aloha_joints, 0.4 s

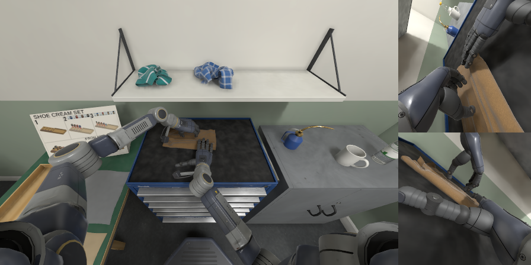R joints -62 7 23 93 -51 -56 53, 507 -8 942, 44 -5 -90, 90 -5 44, 96, tips 122 2 33, 27 143 97, 4 153 102, -18 145 98, -40 123 85. L joints 27 72 -85 60 102 -50 -74, 628 57 997, 34 -5 -94, -2 100 -6, 55, tips 15 -12 124, 21 -82 125, 4 -82 126, -12 -83 122, -28 -85 109. Torso joints 687. Base. Head 0 46. Camera 115 1 1550, 70 0 -72, 0 -100 0
[0.475, 1.251, -1.484, 1.047, 1.772, -0.865, -1.300, 0.58, 0.015, -0.012, 0.124, 0.021, -0.082, 0.125, 0.004, -0.082, 0.126, -0.012, -0.083, 0.122, -0.028, -0.085, 0.109, -1.078, 0.126, 0.397, 1.630, -0.882, -0.975, 0.934, 1.00, 0.122, 0.002, 0.033, 0.027, 0.143, 0.097, 0.004, 0.153, 0.102, -0.018, 0.145, 0.098, -0.040, 0.123, 0.085, 0.687, 0.000, 0.000, 0.000, 0.002, 0.798]

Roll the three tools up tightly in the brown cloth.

[0.465, 1.248, -1.479, 1.027, 1.780, -0.878, -1.307, 0.58, 0.015, -0.011, 0.124, 0.021, -0.082, 0.126, 0.004, -0.082, 0.126, -0.012, -0.084, 0.122, -0.028, -0.085, 0.109, -1.078, 0.125, 0.396, 1.624, -0.884, -0.970, 0.940, 1.00, 0.122, 0.000, 0.032, 0.027, 0.143, 0.097, 0.004, 0.153, 0.103, -0.018, 0.145, 0.098, -0.040, 0.123, 0.085, 0.687, 0.000, 0.000, 0.000, 0.003, 0.797]
